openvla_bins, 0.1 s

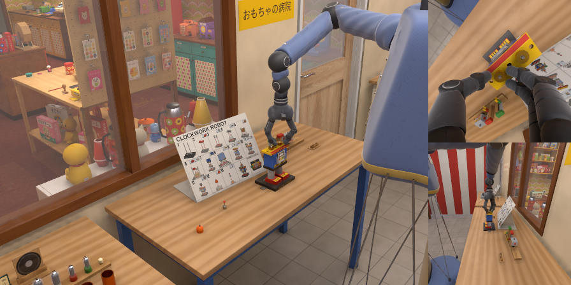R 295 -9 1882, 4 90 42, -100 2 5, 29, tips 0 -28 176, 15 22 177, -15 24 178. Base. Camera 1000, -5 -91 -42

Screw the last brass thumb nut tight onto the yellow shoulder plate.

128 128 128 126 96 113 50 128 127 127 128 128 128 128 128 128 128 128 128
